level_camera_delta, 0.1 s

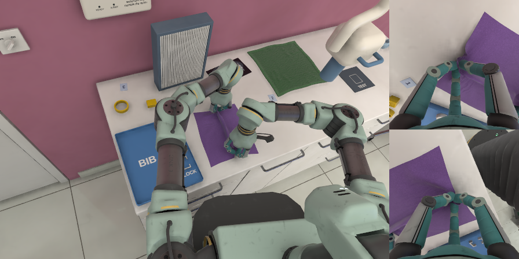R 248 832 407, 5 99 -9, -63 -4 -78, 2, tips 0 -6 146, 1 4 144, -14 9 144. L 169 834 609, -2 99 10, 99 4 -15, 4, tips 0 19 144, 4 4 146, -5 2 146. Base. Camera 854, 9 85 51, 100 -10 0

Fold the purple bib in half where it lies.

R505481501502500494498t500511493i489490492m509494495 L505481502503500494509t500493497i481505489m518506489 B500500500
